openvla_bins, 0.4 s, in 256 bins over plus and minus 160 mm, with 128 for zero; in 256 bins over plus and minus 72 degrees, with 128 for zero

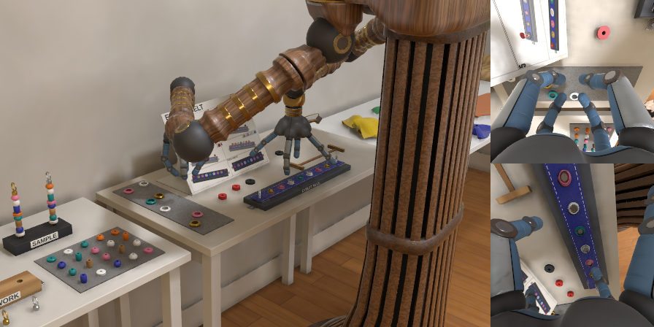R 167 -4 2288, 0 93 38, -27 36 -89, 141, tips 0 -84 179, 146 0 157, 0 77 179, -146 0 157. L -201 26 2139, -1 93 38, 100 -1 4, 42, tips 0 31 178, 31 0 179, 0 -30 179, -30 0 179. Base. Camera 942, 1 -93 -38

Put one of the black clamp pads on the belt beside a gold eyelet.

116 127 129 128 143 134 146 128 136 128 128 128 128 128 116 128 128 128 128 128 128 128 128 128 128 55 128 128 128 128 128 128 128 128 128 128 128 128 128 128 128
